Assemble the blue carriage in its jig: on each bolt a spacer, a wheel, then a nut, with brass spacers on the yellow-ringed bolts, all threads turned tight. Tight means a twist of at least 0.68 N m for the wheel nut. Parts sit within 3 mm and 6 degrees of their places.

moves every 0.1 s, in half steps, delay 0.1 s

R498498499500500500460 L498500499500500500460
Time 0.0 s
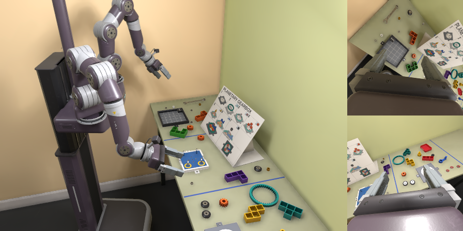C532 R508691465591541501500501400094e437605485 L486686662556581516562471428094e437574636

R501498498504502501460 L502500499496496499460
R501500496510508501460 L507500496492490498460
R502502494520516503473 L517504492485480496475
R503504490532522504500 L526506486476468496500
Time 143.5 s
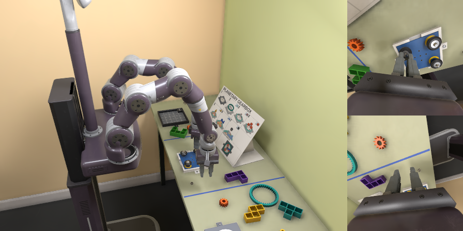C532 R535734496500600500400500493028e504615491 L530746562500600500470500405012e489633566

L498510499
L496512499
L496510499
L498506501
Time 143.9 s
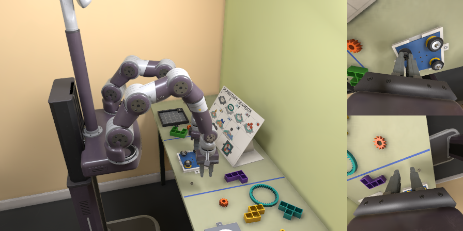C532 R535734496500600500400500493028e504615491 L530749562500600500470500405012e490635566

hold
hold
hold
L498502499500544500500
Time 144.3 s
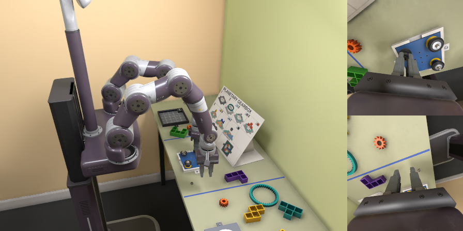C532 R535734496500600500400500493028e504615491 L530749562500600500470500405012e490635566

L498502499498586499500
L498502499498602499500
L498502499500604500500
L498502501500604500500
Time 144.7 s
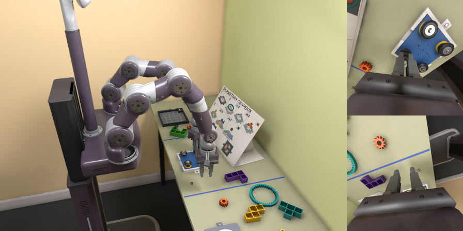C532 R535734496500600500400500493028e504615491 L530749562500600500415500447012e490635566

L498502501498604501500
L498502501498604501500
L498502501499604502500
L498502501500604500500
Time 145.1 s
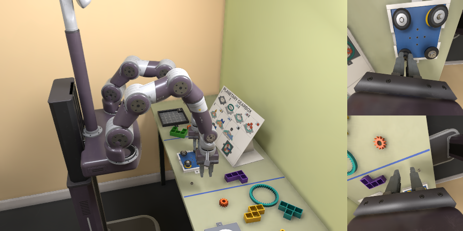C532 R535734496500600500400500493028e504615491 L530749562500600500402500522012e490635566

L498502501498604499500
L498502501499604502500
L498502501499604502500
L498502501499604502500
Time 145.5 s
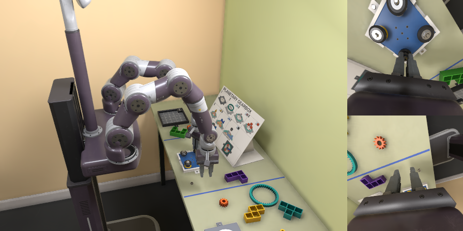C532 R535734496500600500400500493028e504615491 L530749562500600500446500584012e491635566

L498502501500604500500
L498502501500604500500
L498502501499604502500
L498502501499604502500
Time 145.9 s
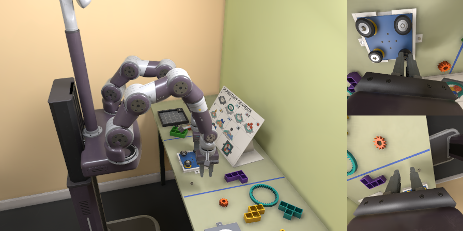C532 R535734496500600500400500493028e504615491 L530749562500600500520500598012e491634566

L500502500499604502500
L500502500498604499500
L500502500498604499500
L500502500500604500500
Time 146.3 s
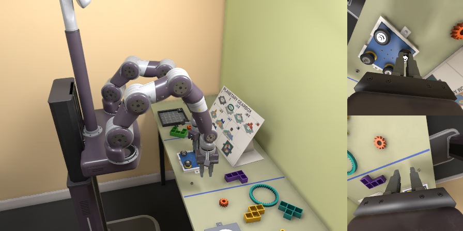C532 R535734496500600500400500493028e504615491 L530749562500600500583500555012e491635566

L498502499500604500500
L498502499498604499500
L498502499499604502500
L498502499499604502500
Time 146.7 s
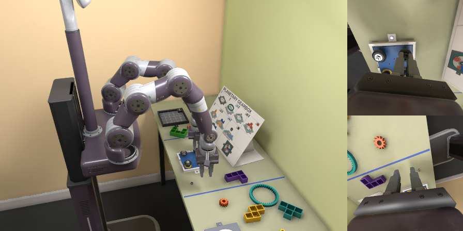C532 R535734496500600500400500493028e504615491 L530749562500600500598500481012e491634566

L498502499498606499500
L498502499498606499500
L498502499499604502500
L498502499499604502500
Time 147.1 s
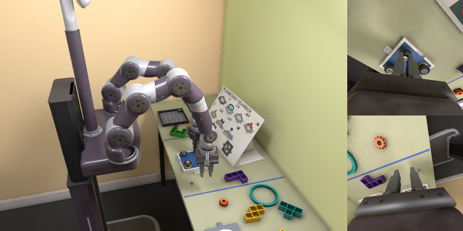C532 R535734496500600500400500493028e504615491 L530749562500600500556500417012e491634566

L498502499498596499510
L498502499498560499508
L498500501500514500500
L498498501500458500500
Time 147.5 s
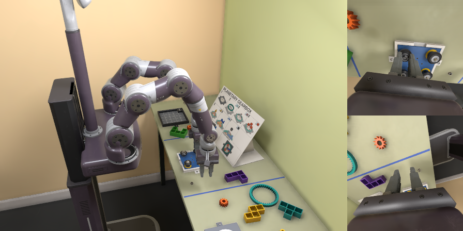C532 R536734496500600500400500493028e504615491 L530750562500600500515500401020e491635566

L498496499500412500500
L498498499500394500500
L498498499502390501500
L498498501502390501500
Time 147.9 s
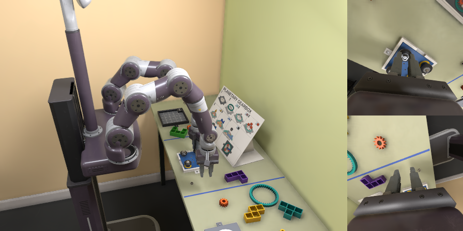C532 R535734496500600500400500493028e504615491 L530750562500600500577500437020e491635566

L498498501501390498500
Re504502501 L498498501501390498500e494506500
L498498499502390501500
L498498499502390501500
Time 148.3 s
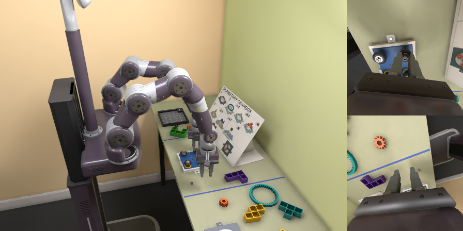C532 R535734496500600500400500493028e504615491 L530750562500600500599500514020e490635566

L500498500501390498500
L500498500501390498500
L498498501500390500500
L498498501500390500500
